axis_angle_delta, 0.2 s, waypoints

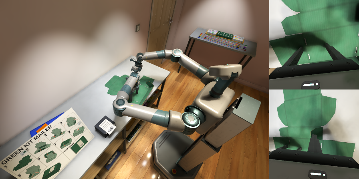R 751 18 924, 1 28 -96, 11 -95 -28, 0. L 609 152 875, -2 -1 -100, 26 -96 0, 103. Base. Camera 53 751 1845, 46 -50 -73, -71 -71 4

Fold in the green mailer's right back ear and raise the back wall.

right position: 1.0 -2.4 2.5; rotation: -0.27 0.24 -0.93 23.6; gripper: 1.5
left position: -0.2 0.2 -1.3; rotation: -0.11 0.79 -0.61 1.2; gripper: 10.4
base: 0.0 0.0 0.0
